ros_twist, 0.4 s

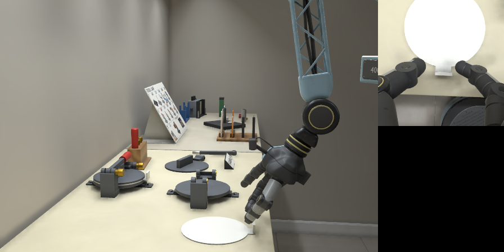R 631 45 962, 47 -26 -84, -48 -87 0, 44, tips 0 -35 176, 30 125 157, 0 32 178, -30 125 157. Camera 1142 933 1345, -36 -92 -17, -93 36 0

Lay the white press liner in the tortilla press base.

twist: {linear: {x: -0.031, y: 0.000, z: -0.044}, angular: {x: 0.01, y: 0.02, z: 0.00}}
gripper: {position: 0.045}
thumb: {thumb_x: 0.000, thumb_y: 0.000, thumb_z: 0.000}
index: {index_x: 0.000, index_y: 0.000, index_z: 0.000}
middle: {middle_x: 0.000, middle_y: 0.000, middle_z: 0.000}
ring: {ring_x: 0.000, ring_y: 0.000, ring_z: 0.000}
